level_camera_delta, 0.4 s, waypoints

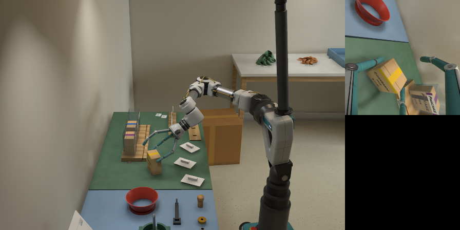R -114 1034 1739, -78 56 -28, -56 -42 72, 114, tips 0 -63 199, 55 32 200, -54 32 200. Base. Camera 1156, 0 43 90, 100 0 0

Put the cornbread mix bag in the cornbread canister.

R500498501500500500473t500518500i486492500m506496500 B500500500
